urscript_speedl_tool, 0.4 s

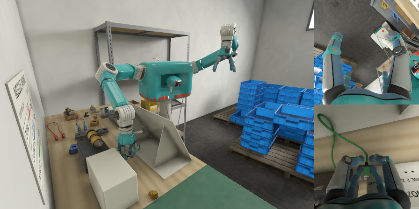R -143 447 612, 0 100 1, -28 1 -96, 22, tips 0 -17 123, 17 0 123, 0 18 124, -19 0 124. L 398 77 927, 0 100 0, -89 0 -46, 126, tips 0 73 123, 73 0 123, 0 -73 123, -73 0 123. Base. Camera 510, 0 30 95, 100 1 0

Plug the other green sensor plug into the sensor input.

speedl(in_tool([0.026, 0.016, 0.030, 0.01, -0.03, -0.30]), a=5) # right
rq_move(241) # right
set_thumb([0.000, 0.000, 0.000]) # right
set_index([0.000, 0.000, 0.000]) # right
set_middle([0.000, -0.005, -0.002]) # right
set_ring([0.003, 0.000, -0.003]) # right
speedl(in_tool([0.000, 0.000, 0.000, 0.00, 0.00, 0.00]), a=5) # left
rq_move(0) # left
set_thumb([0.000, 0.000, 0.000]) # left
set_index([0.000, 0.000, 0.000]) # left
set_middle([0.000, 0.000, 0.000]) # left
set_ring([0.000, 0.000, 0.000]) # left
set_base([0.000, 0.000, 0.000])
